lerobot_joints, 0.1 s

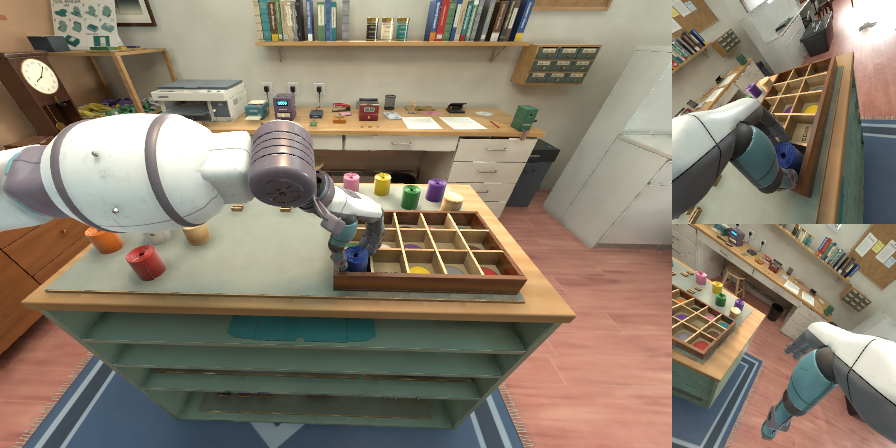R joints 36 81 48 116 88 -103 20, 511 -557 336, 0 0 -100, 100 0 0, 119, tips 21 -14 152, 30 130 154, 6 130 155. L joints 125 45 -86 128 67 -62 41, 624 -9 77, 2 -2 -100, -69 72 -3, 51, tips 21 -22 153, 30 -93 155, 6 -94 155. Torso joints 287. Base. Head 4 38. Camera 262 6 430, 79 6 -61, 7 -100 0
{"right_j1.pos": 35.8, "right_j2.pos": 81.3, "right_j3.pos": 48.5, "right_j4.pos": 115.7, "right_j5.pos": 88.5, "right_j6.pos": -103.0, "right_j7.pos": 19.6, "right_grip.pos": 100, "right_thumb_x.pos": 21.3, "right_thumb_y.pos": -13.6, "right_thumb_z.pos": 151.9, "right_index_x.pos": 29.9, "right_index_y.pos": 129.6, "right_index_z.pos": 153.6, "right_middle_x.pos": 5.8, "right_middle_y.pos": 130.3, "right_middle_z.pos": 154.5, "left_j1.pos": 124.8, "left_j2.pos": 45.2, "left_j3.pos": -85.9, "left_j4.pos": 127.5, "left_j5.pos": 66.9, "left_j6.pos": -62.5, "left_j7.pos": 41.3, "left_grip.pos": 43, "left_thumb_x.pos": 21.3, "left_thumb_y.pos": -22.5, "left_thumb_z.pos": 152.9, "left_index_x.pos": 30.1, "left_index_y.pos": -93.4, "left_index_z.pos": 154.8, "left_middle_x.pos": 5.5, "left_middle_y.pos": -93.9, "left_middle_z.pos": 154.9, "t1.pos": 287.5, "forward.pos": 0.0, "left.pos": 0.0, "turn_left.pos": 0.0, "pan.pos": 4.0, "tilt.pos": 37.6}

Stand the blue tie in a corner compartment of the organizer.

{"right_j1.pos": 35.8, "right_j2.pos": 81.3, "right_j3.pos": 48.5, "right_j4.pos": 115.8, "right_j5.pos": 88.5, "right_j6.pos": -103.1, "right_j7.pos": 19.6, "right_grip.pos": 100, "right_thumb_x.pos": 21.3, "right_thumb_y.pos": -13.5, "right_thumb_z.pos": 151.9, "right_index_x.pos": 30.0, "right_index_y.pos": 129.5, "right_index_z.pos": 153.6, "right_middle_x.pos": 5.7, "right_middle_y.pos": 130.2, "right_middle_z.pos": 154.5, "left_j1.pos": 125.1, "left_j2.pos": 45.3, "left_j3.pos": -85.6, "left_j4.pos": 127.6, "left_j5.pos": 67.4, "left_j6.pos": -62.7, "left_j7.pos": 41.2, "left_grip.pos": 59, "left_thumb_x.pos": 21.3, "left_thumb_y.pos": -9.4, "left_thumb_z.pos": 152.9, "left_index_x.pos": 30.1, "left_index_y.pos": -101.7, "left_index_z.pos": 154.8, "left_middle_x.pos": 5.5, "left_middle_y.pos": -102.3, "left_middle_z.pos": 154.9, "t1.pos": 287.4, "forward.pos": 0.0, "left.pos": 0.1, "turn_left.pos": 0.0, "pan.pos": 3.8, "tilt.pos": 37.6}
